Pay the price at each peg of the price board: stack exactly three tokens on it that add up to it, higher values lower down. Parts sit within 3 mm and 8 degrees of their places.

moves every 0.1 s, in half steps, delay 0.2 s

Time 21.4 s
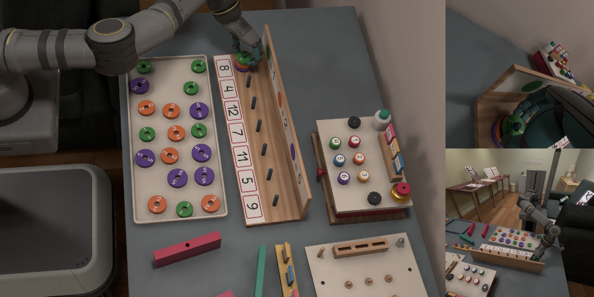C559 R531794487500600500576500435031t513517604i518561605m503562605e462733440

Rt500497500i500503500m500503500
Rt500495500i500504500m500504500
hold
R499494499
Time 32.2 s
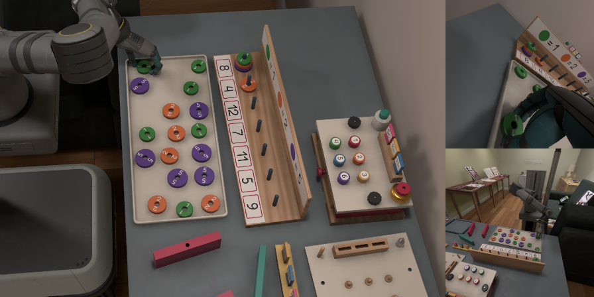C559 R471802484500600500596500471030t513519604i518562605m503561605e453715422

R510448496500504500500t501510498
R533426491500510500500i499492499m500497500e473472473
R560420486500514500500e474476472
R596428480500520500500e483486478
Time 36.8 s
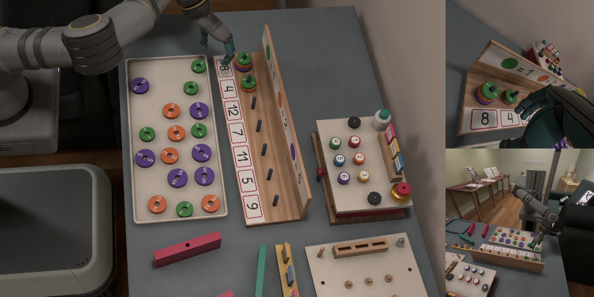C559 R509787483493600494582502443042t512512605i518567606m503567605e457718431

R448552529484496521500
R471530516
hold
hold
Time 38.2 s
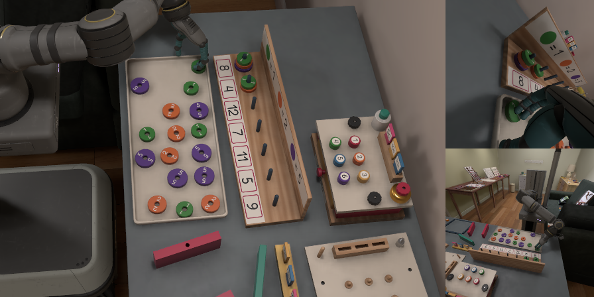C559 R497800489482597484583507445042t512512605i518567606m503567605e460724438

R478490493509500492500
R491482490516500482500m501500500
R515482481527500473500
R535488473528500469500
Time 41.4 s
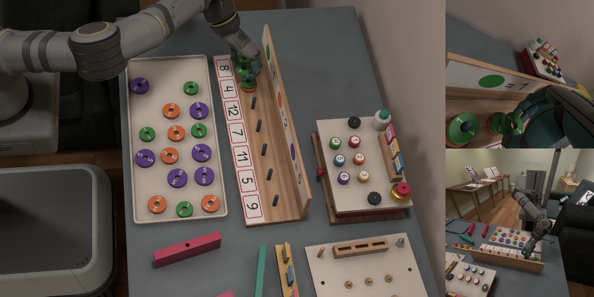C559 R531787472500600500576500435029t512519604i518561605m503560605e458723430

hold
hold
R499510499
R497522500t502510498
R497534500
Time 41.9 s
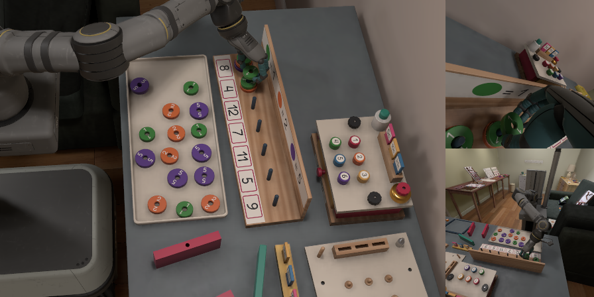C559 R533787471500600500576500435029t512519604i518561605m503560605e459723430

R497536500t502507499i499494499
R500530500t500503500i500498500m500499500
R500522500t499500500i500501500m500501500
Rt499499500i500501500m500502500
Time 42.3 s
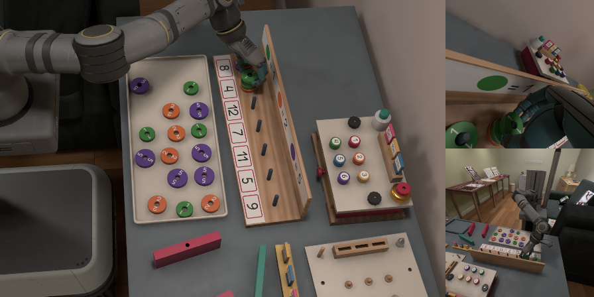C559 R532792471500600500576500435030t513519604i518562605m503560605e459726430

Rt499498500i500502500m500503500
Rt500498500i500502500m500503500
Rt500495500i500505500m500505500
Ri500503500
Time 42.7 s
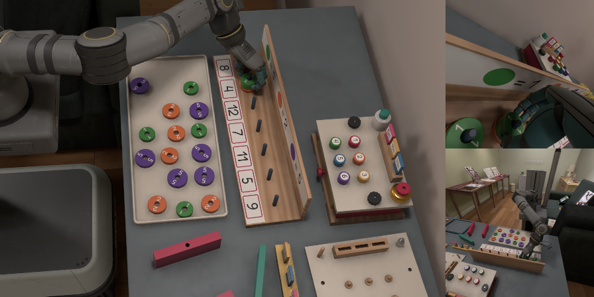C559 R532794471500600500576500435035t512516605i518564605m503563605e460727430

hold
Rt500498500
hold
R499498499
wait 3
R499474499t500497500i500503500m500502500
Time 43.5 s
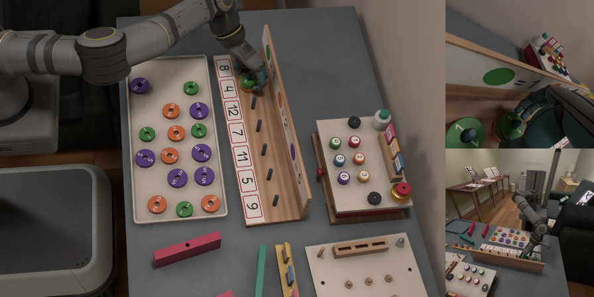C559 R532794471500600500576500435043t512512605i518567605m503567605e460727430

R494448497t500496500i500504500m500504500
R476430498500502500500
R455430498500504500500
R428444498500508500500
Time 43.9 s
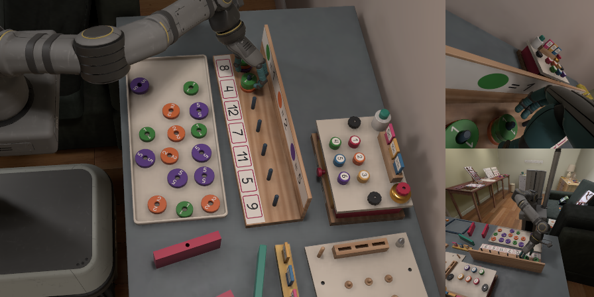C559 R531788471500600500576500435049t512509605i518570605m503570605e458723429

R405458497500510500500
R384478498500512503500
R370494497500514503500
R361512497500516503500
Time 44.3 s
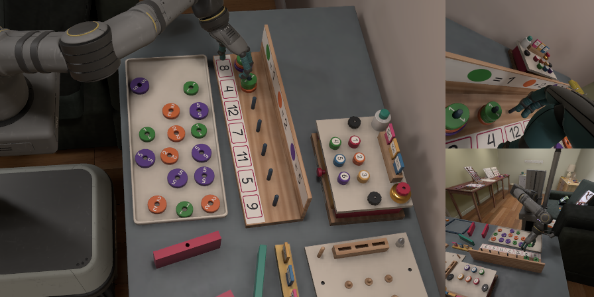C559 R518781471501600500573500431050t512508605i518571605m503571605e454716423

R357526498499518501500
R357540498499520501500
R361550497499520501500
R370556497501520501500
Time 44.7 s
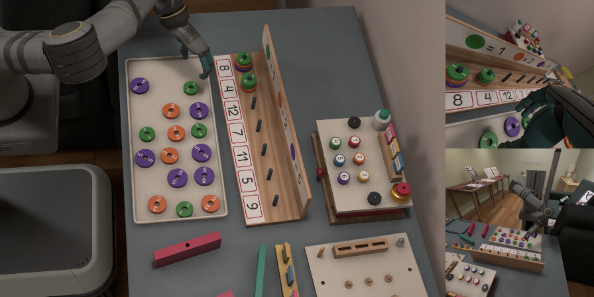C559 R493785471501600500565500424050t512508605i518571605m503571605e450711419

R381558498501518501500
R398556499501516501500
R419548498500512503500
R449532498499508501500
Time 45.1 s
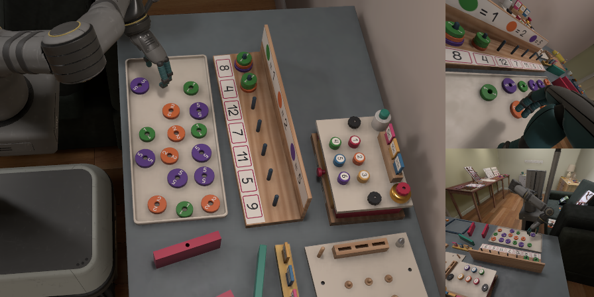C559 R474794471501600500557500418050t512508605i518571605m503571605e450712420

hold
hold
hold
hold
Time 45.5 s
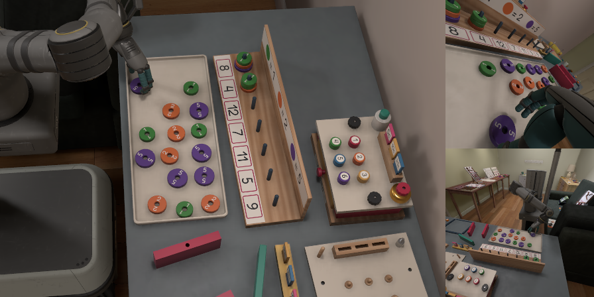C559 R469797470500600500555500417050t512508605i518571605m503571605e452713422

R500514500
R501528501t500503500i500497500m500497500
R501534501t500508500i500492500m500492500
R503528500t500501500i500497500m500497500
R500518500t501506500i500497500m500499500
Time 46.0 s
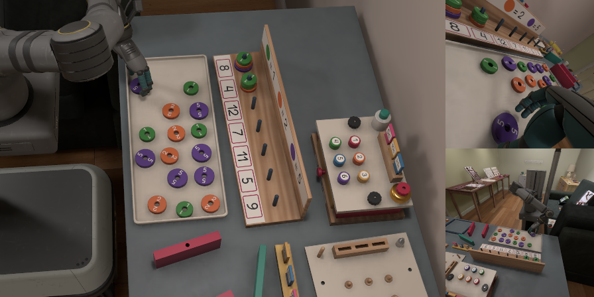C559 R469800471500600499555499417044t512511605i518568605m503568605e453715423

Rt501510498i500495499m500498499
Rt501512498i499493499m500496499
R501496499
R503474497t501510499i499491499m500497500
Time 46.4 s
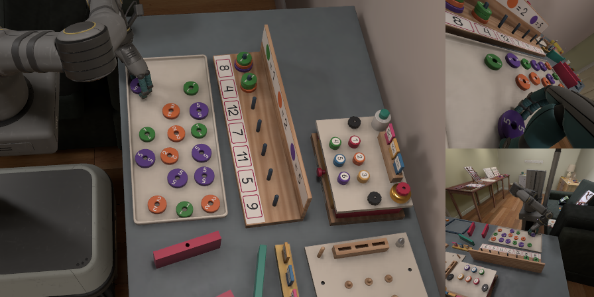C559 R469802471500600500555500417038t513515604i518565605m503565605e454716424

R507448496i500491499
R526430493500498500500e473470471
R549424488501496501500
R577432481501492501500
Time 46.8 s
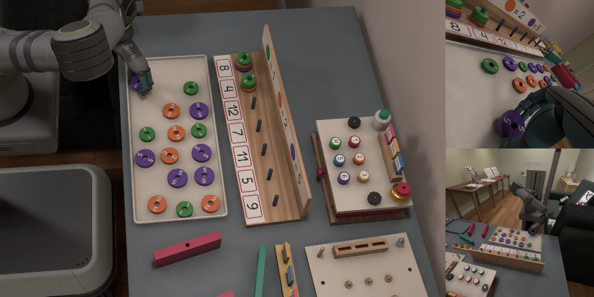C559 R471795470500600500556500417037t512515605i518565605m503564605e452713422

R600442476500490500500
R619456472500488500500
R633468470500486500500
R640480466500486500500
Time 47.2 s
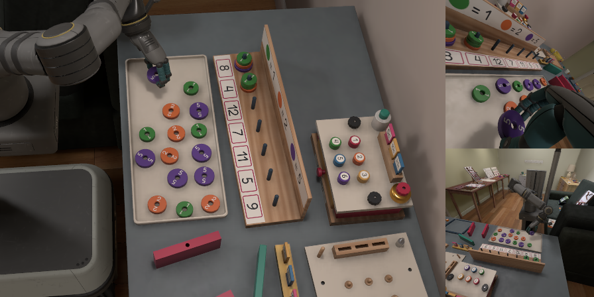C559 R484786467499600500559500420037t512515605i518565605m503564605e447710417

R646490466500486497500
R646500466500486497500
R643508466500486497500
R634512469500486497500
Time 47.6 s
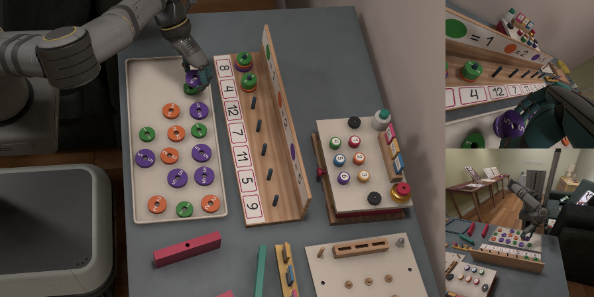C559 R507784462499600500565501424037t512515605i518565605m503564605e449712417

R623516471500488497500
R606516476
R586516481499494499500
R556510487
